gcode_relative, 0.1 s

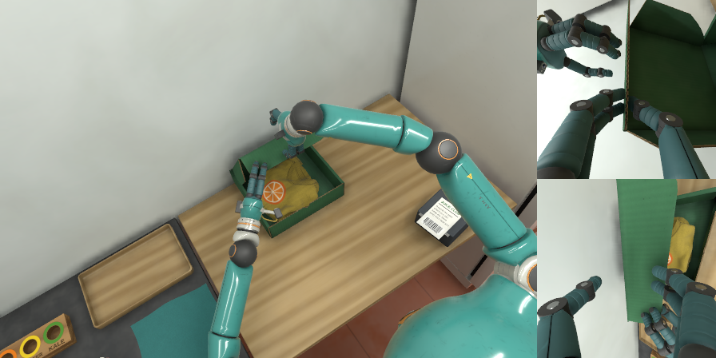R 699 -6 317, 57 1 -82, -82 4 -57, 69, tips 0 -44 145, 12 43 147, -12 43 147. L 680 86 268, 68 -69 25, 35 0 -94, 0, tips 0 7 145, 12 -8 146, -12 -8 146. Base. Camera 53 297 1189, 52 -19 -83, -53 -83 -15

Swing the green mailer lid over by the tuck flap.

T1 G91 G1 X-0.3 Y0.2 Z-1.1 A0.0 B0.0 C0.0 S69.4
